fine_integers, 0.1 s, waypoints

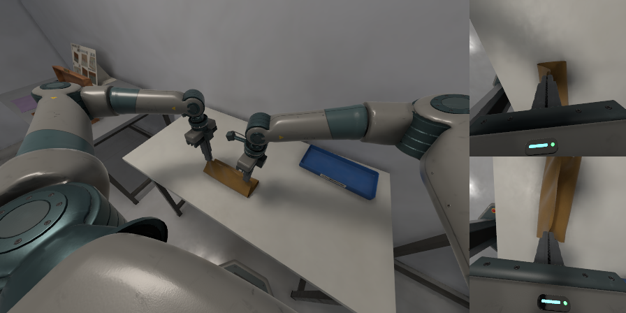R 457 155 944, 0 9 -100, 99 -10 0, 2. L 477 351 944, -2 -9 -100, 100 -10 -1, 2. Base. Head 27 49. Camera 124 39 1476, 58 30 -75, 46 -89 0
45683,15505,94402,-22859,-20617,-952,212,47686,35089,94441,22838,20738,-1143,214,0,0,0,4745,8515

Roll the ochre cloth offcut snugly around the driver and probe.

49297,15308,94064,-22864,-20763,-1037,395,51210,34907,94115,22777,20690,-982,385,-7,-79,-1,4713,8515
